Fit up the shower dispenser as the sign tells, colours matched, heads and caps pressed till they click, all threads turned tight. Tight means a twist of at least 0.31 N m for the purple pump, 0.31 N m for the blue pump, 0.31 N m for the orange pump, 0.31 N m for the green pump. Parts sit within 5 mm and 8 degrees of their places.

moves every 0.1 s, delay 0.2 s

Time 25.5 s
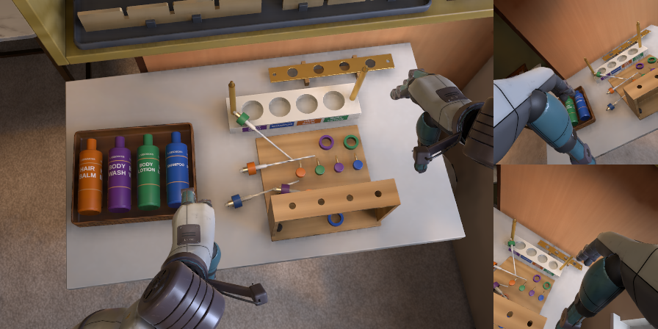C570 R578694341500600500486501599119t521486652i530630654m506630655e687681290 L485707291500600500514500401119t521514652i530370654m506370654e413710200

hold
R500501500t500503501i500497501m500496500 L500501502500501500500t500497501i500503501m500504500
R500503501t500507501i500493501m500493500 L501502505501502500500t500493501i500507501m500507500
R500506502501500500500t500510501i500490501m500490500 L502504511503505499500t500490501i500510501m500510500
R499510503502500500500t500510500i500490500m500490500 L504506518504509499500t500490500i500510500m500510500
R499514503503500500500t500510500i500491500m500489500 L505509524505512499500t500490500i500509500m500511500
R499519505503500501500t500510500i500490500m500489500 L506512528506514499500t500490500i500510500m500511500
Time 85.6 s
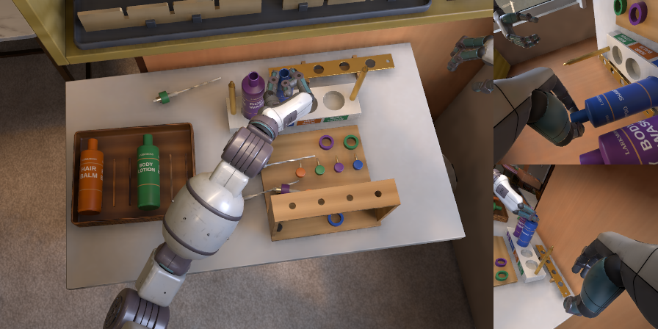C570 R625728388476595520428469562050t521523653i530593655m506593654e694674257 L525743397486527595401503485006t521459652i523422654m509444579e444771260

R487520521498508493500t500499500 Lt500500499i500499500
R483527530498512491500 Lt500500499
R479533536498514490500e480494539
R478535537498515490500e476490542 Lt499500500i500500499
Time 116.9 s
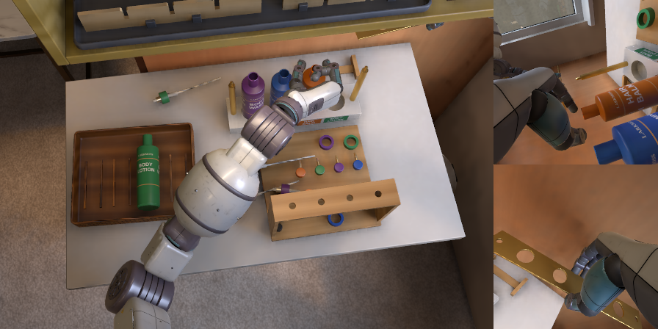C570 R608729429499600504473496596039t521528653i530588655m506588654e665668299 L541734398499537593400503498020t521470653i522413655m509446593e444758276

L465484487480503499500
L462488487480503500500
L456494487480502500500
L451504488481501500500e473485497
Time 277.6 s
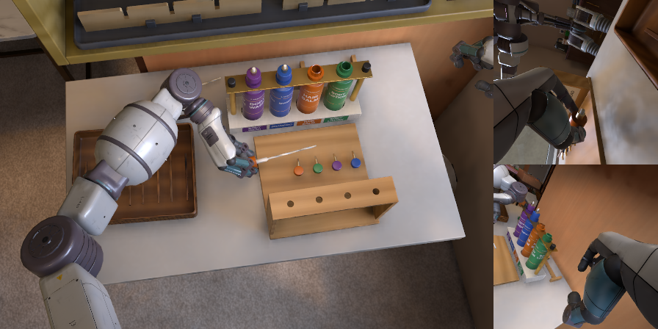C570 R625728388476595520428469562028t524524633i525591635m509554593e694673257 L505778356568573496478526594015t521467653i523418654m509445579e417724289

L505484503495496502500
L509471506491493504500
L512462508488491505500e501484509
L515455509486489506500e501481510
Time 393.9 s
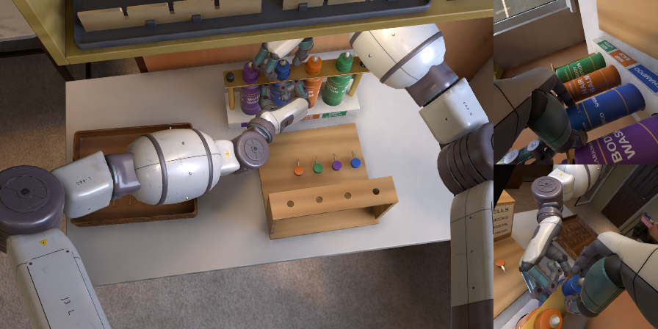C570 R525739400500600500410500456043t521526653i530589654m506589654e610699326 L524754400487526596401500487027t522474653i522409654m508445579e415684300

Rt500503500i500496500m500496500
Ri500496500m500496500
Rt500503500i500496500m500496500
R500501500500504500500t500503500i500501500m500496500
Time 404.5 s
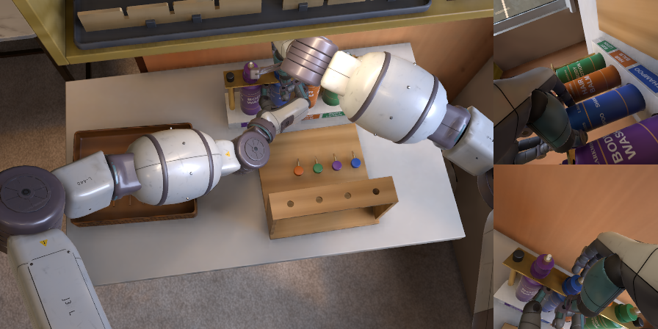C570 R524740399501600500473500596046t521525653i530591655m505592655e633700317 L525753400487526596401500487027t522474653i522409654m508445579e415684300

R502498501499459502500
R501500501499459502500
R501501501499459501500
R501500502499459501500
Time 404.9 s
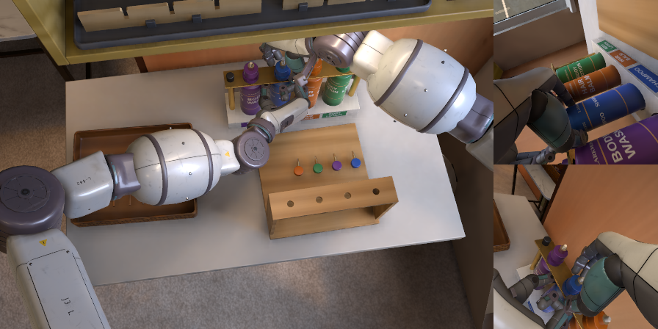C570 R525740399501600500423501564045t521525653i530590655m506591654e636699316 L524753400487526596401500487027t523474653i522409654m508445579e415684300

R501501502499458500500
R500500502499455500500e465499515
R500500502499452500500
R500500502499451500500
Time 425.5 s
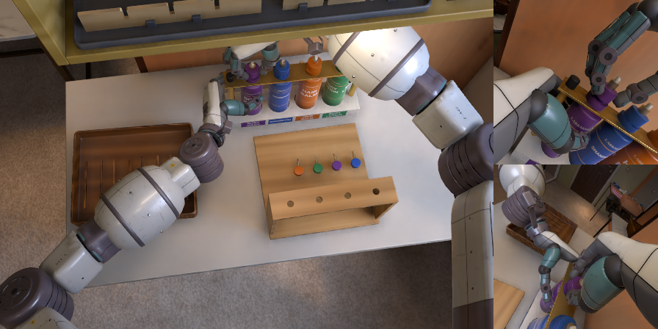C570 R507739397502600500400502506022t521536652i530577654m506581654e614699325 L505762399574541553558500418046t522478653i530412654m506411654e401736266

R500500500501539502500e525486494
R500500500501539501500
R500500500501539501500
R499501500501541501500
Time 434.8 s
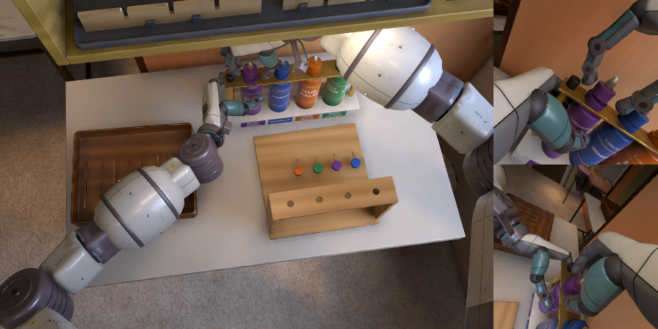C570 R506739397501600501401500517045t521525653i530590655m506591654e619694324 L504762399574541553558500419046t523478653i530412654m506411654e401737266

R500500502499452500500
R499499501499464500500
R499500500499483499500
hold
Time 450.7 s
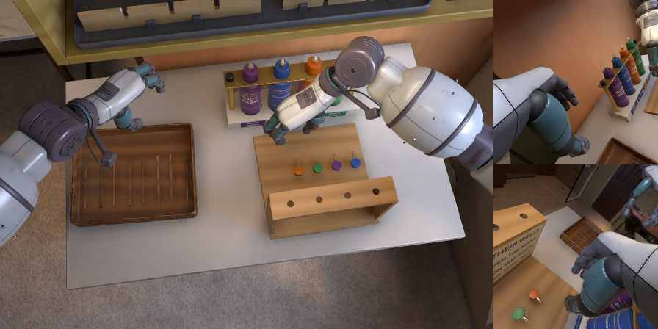C570 R531756363497600499406497466045t521525653i530591654m506591655e642714307 L449728370519595525451531418067t522486653i530398655m506398654e365673240

R507523488500480499500
R507523487500480500500
R507523487500481499500e493504503
R507523487500481499500
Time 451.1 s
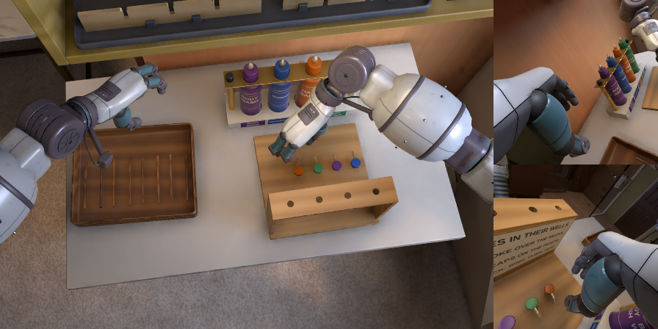C570 R535765358497600499418497442045t521525653i530591654m506591655e640718307 L449728370518595526446531422067t522486653i530398655m506398654e365673240

R506519490500484499500
R504514493499489500500
R502508496500494499500
R501504498500497499500
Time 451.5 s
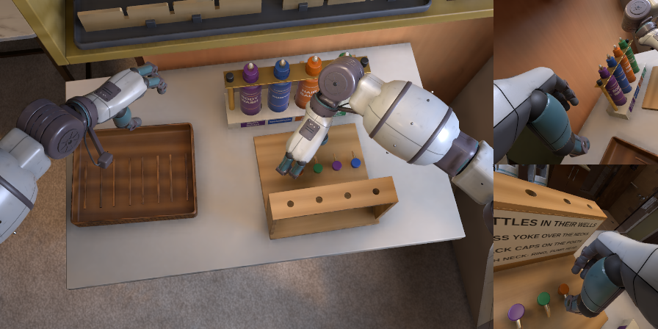C570 R538775353498600498438497422045t521525653i530591654m506591655e637721308 L449728370518595526446531422067t522486653i530398655m506398654e365673240

hold
hold
hold
Rt501502500i500497500m500496500
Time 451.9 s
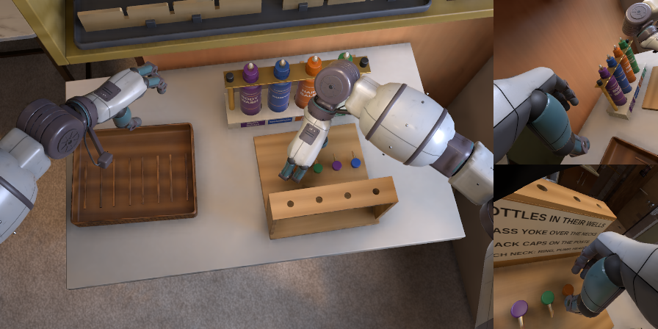C570 R538776352499600498441498419045t521525653i530591654m506591655e636721308 L449728370518595526446531422067t522486653i530398655m506398654e365673240

Rt501504500i500496500m500495500
Ri500496500m500495500
Rt500503500i500496500m500496500
Rt500503500i500497500
hold
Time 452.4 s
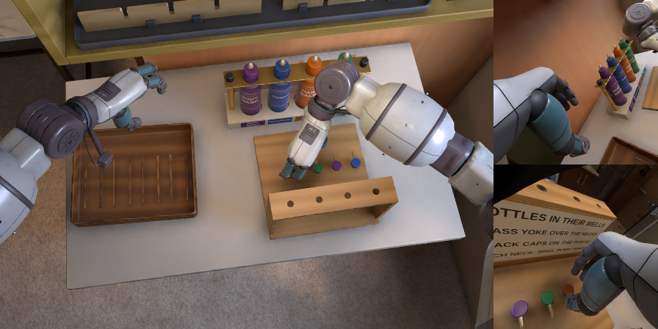C570 R538776352499600498441498419036t521529653i530586654m506585655e636721308 L449728370518595526446531422067t522486653i530398655m506398654e365673240

Rt500506499i500496499m500497499
Rt500499500i500499500m499500500
R500503500t500501500m499500500
R499509499t501509498i500495499m500497499
R499516499t500499500i500501500m500501500
R499520499t500498501
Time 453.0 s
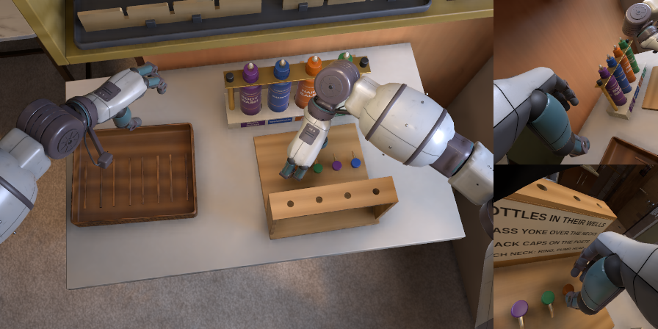C570 R538777352499600498441498420030t521532653i530583654m505583654e636721308 L449728370518595526446531422067t522486653i530398655m506398654e365673240

R500519500
R500515500
R500510500
hold
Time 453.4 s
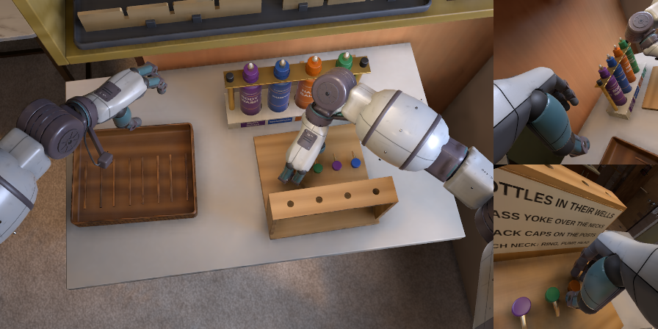C570 R538784352499600498441498420031t521532653i530584654m505584654e635724307 L449728370518595526446531422067t522486653i530398655m506398654e365673240

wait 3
Rt500502500m500499500
Rt500505500i500497500m500495500
hold
Rt500504500i500496500m500495500
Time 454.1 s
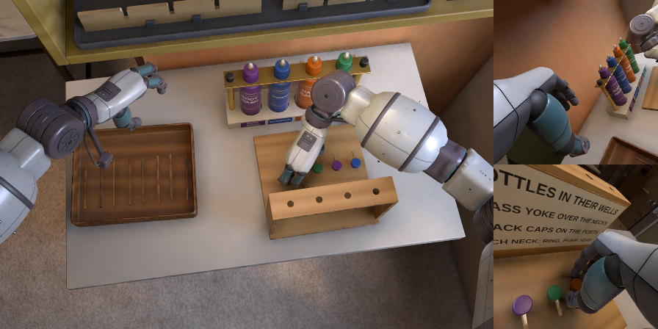C570 R538786352499600498441498420029t522533653i530584654m505583654e635725307 L449728370518595526446531422067t522486653i530398655m506398654e365673240

Rt500504500i500496500m500495500
Rt500504500m500495500
Rt500499500i500496500m501500500
Ri500496501
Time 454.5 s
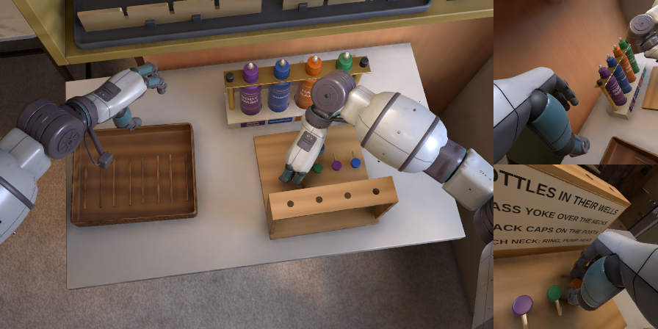C570 R538786352499600498441498420020t522538653i530579654m505577654e635725307 L449728370518595526446531422067t522486653i530398655m506398654e365673240

Rm500501500
Rt500508498i500497499m500497499
Rt501519495i500491496m500493498
Rt501519495i500491496
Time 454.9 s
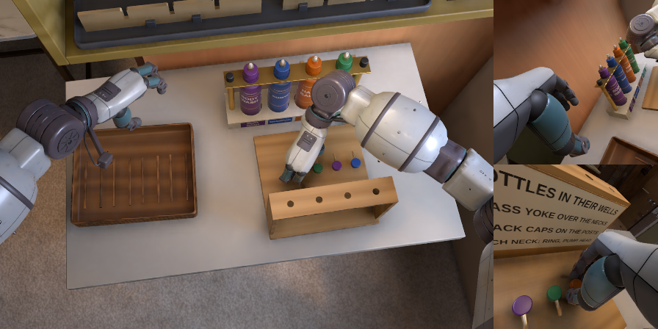C570 R538786352499600498441498419019t522537653i530576655m506577655e635725307 L449728370518595526446531422067t522486653i530398655m506398654e365673240

Rt502519494i500489496m500493497
Rt502522492i499487495m501491496
Rt502523492i499485495m501490496
hold
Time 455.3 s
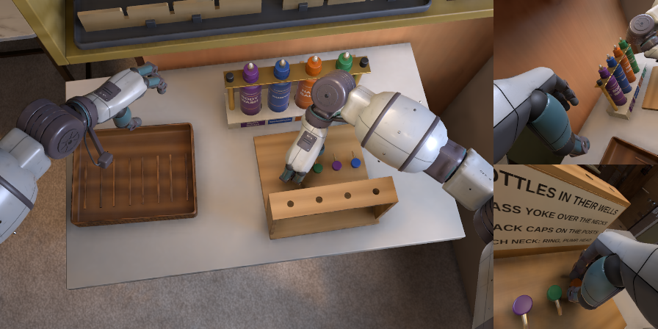C570 R538786352499600498441498420014t522541653i530575654m505576654e635725307 L449728370518595526446531422067t522486653i530398655m506398654e365673240

hold
R500492501e502494502
R500483502500502500500e504490502
R501474507500508500500e508488501
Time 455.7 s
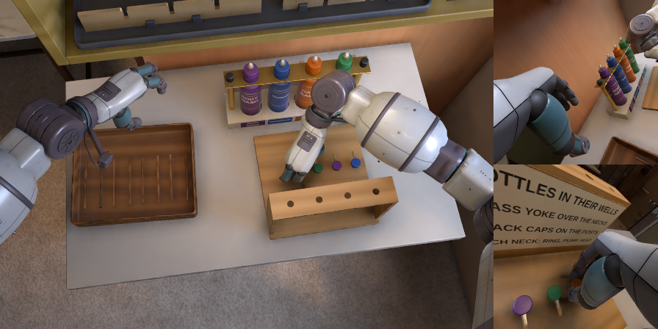C570 R538786352499600498441498420013t522541653i530575654m506576654e635725307 L449728370518595526446531422067t522486653i530398655m506398654e365673240

R502473512500515500500
R503474516500519500500
R502475517501520501500 L500500500
R502477516501520500500
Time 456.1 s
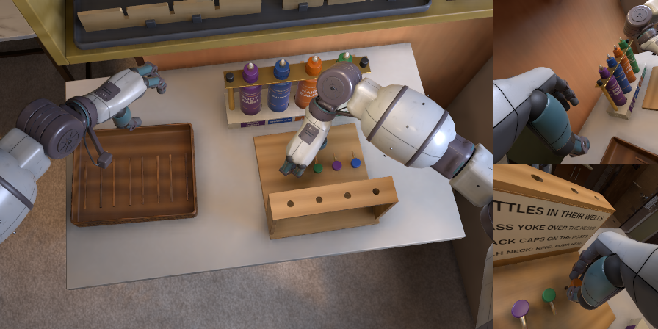C570 R538777354499600498433498426013t522541653i530575654m506576654e638721307 L449728370518595526446531422067t522486653i530398655m506398654e365673240

R502478515500520500500t502525491i499485494
R502478515500520500500t502528489i499483493m500489495
R502479515501520500500t502525491i500485494m500490496e514489496
R502479515501520500500t502524492i500486495e514488496
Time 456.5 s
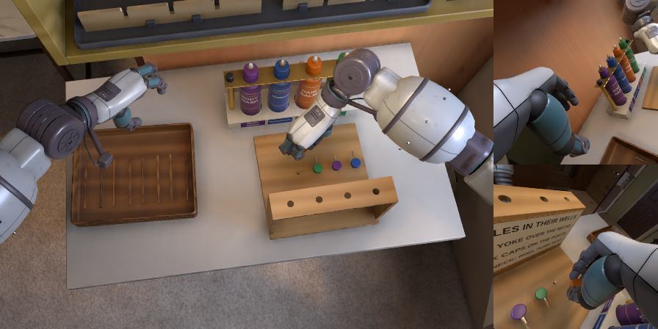C570 R539766362499600499413498451013t522541653i530575654m506576654e643717305 L449728370518595526446531422067t522486653i530398655m506398654e365673240

R502479515501520501500t502523492e513489496
R502480515501521501500
R502480514501521500500t502524491
R502480514501520500500t502528489i499483493m501489495
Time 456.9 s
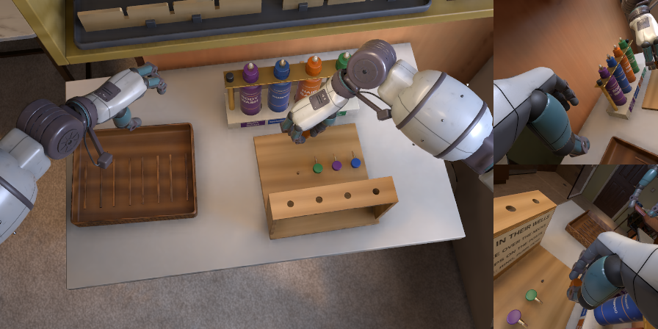C570 R540759367499600500403499474013t522542653i530575654m505576654e647714305 L449728370518595526446531422067t522486653i530398655m506398654e365673240

R502479515501520500500t503531487i499481492m501487494
R502480515501520500500
R502479514501520500500t502524491i499486495m501490496
R502479515501520500500t502527489i499483493m502489495
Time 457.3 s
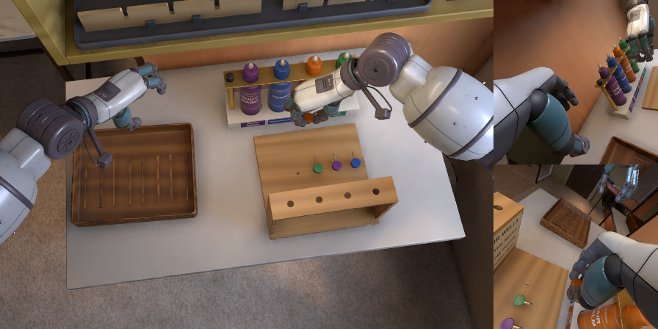C570 R541750374500600501400500506012t522542652i530575654m505576654e652709303 L449728370518595526446531422067t522486653i530398655m506398654e365673240

R502478515501520500500t502531487i499481492m502487494e505487501
R502479515501520500500t503533486i500480491e504486502
R502479515501520500500t502530488i500481493
R501478516501520500500t502531487
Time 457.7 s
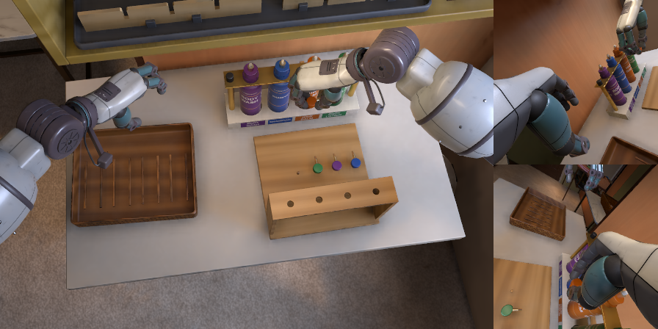C570 R541742379500600501405500531013t522542652i530575654m506576654e653706303 L449728370518595526446531422067t522486653i530398655m506398654e365673240

R501477516501520500500t502528489i498484494m500488495
R502478517501520500500t502531487i498482492m500487494
R502480517501520500500t503533486i499480492m501486494
R501483518501520500500
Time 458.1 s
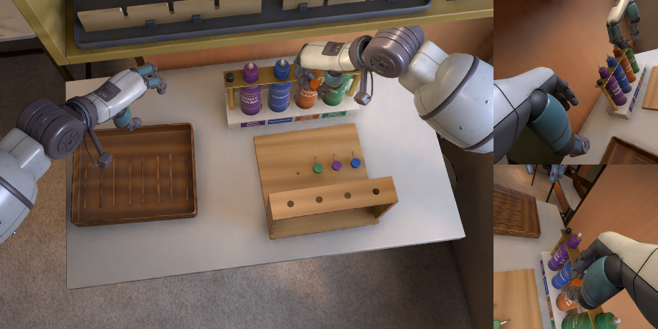C570 R542732387501600502419500559013t522542653i530574654m505576654e653700306 L449728370518595526446531422067t522486653i530398655m506398654e365673240

R500486518501521500500
R500491517501521500500e491492508
R500493516501520500500
R500495513501520500500
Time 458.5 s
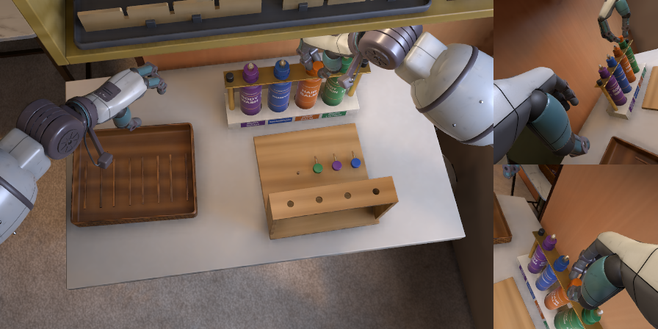C570 R543726394501600502440499580012t522542652i531574654m506576654e649697309 L449728370518595526446531422067t522486653i530398655m506398654e365673240

R500498510501520500500
R500499507501520500500
R499500505500520500500
R500501504500520500500
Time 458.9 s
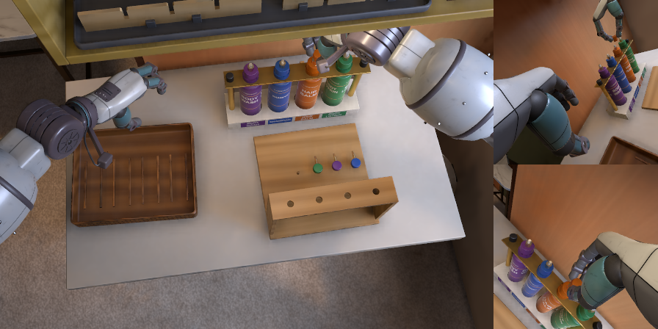C570 R543724399501600502464498593012t522542652i531574654m506576654e645696312 L449728370518595526446531422067t522486653i530398655m506398654e365673240

R500501504500520500500
R500501504501520500500e487498508
R500500504501520500500e487497508
R499500503501520501500
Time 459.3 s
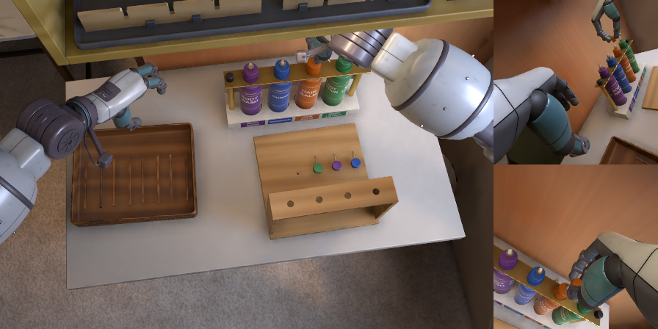C570 R543724401501600502492498600012t522542652i531574654m506576654e640697314 L449728370518595526446531422067t522486653i530398655m506398654e365673240

R499501503500518501500
R500502503500514500500
R500501502500509500500t503530488i498483493
R500500500500505499500t502527489i498485494m500487494
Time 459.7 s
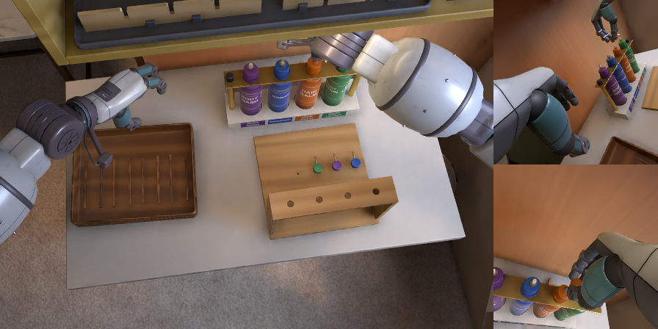C570 R543724402500600503516497599012t522542652i531574654m506576654e636697317 L449728370518595526446531422067t522486653i530398655m506398654e365673240

R500500500t501522492i498488496m500489495
hold
hold
hold
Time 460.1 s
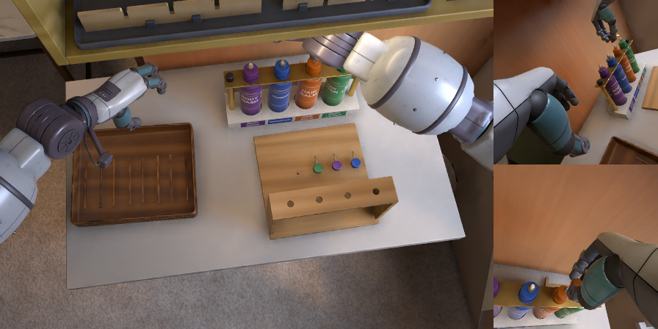C570 R543725403501600502525497597013t522542653i530575654m505576654e633697318 L449728370518595526446531422067t522486653i530398655m506398654e365673240

hold
R499504500499500500500
R498508501
R498511501498500500500
R498510501
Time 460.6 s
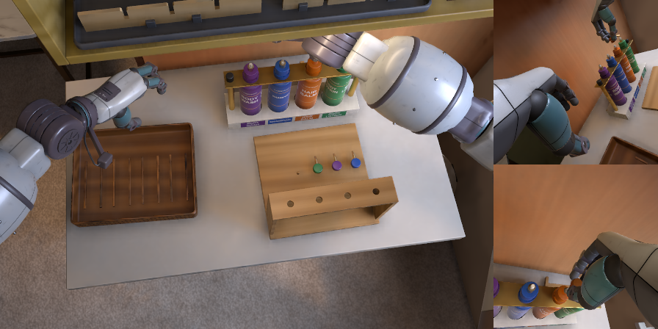C570 R542726403501600502525498597013t522542652i530575654m505576654e633698318 L449728370518595526446531422067t522486653i530398655m506398654e365673240

R499508500
R500506500
R501504500t501524491i500485495m501488495
R501504500t501528489i500483493m501487494
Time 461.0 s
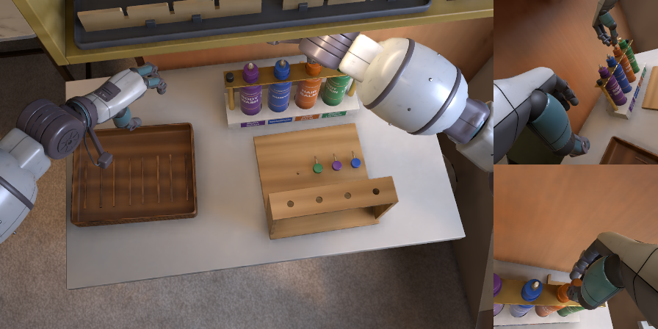C570 R542729403501600500525500597013t522542652i530575654m505576654e632699318 L449728370518595526446531422067t522486653i530398655m506398654e365673240

Rt502531487i499481492m502486493
Rt502532486i499480492
hold
R500503500i499481493
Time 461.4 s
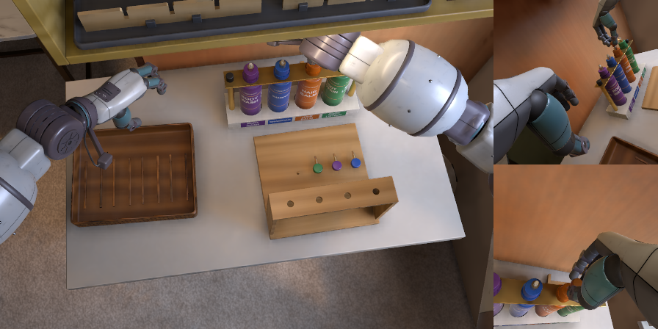C570 R542729403501600501525499597012t522542652i530575654m505575654e632699318 L449728370518595526446531422067t522486653i530398655m506398654e365673240

hold
R500504500
R500508500
R500511500e502501499
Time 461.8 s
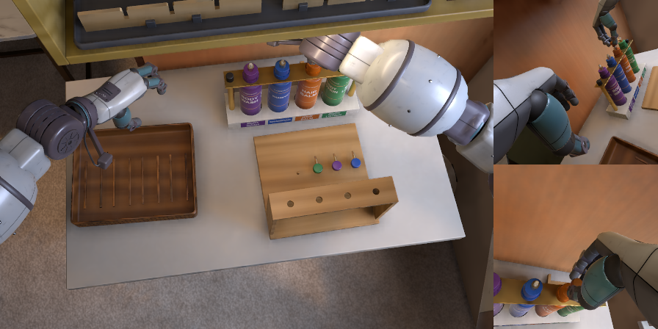C570 R542729403501600501525499597013t522542652i530575654m506576654e632699318 L449728370518595526446531422067t522486653i530398655m506398654e365673240

R500514500
R501517501
R500519501t503533486i500479491m500488496
R500519501
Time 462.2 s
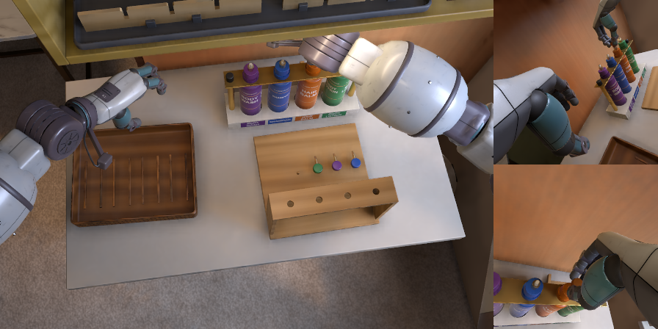C570 R542730403501600501525499597012t522543652i529575654m506576653e633699318 L449728370518595526446531422067t522486653i530398655m506398654e365673240

R500516501
hold
hold
R500509501
R500502501499501500500
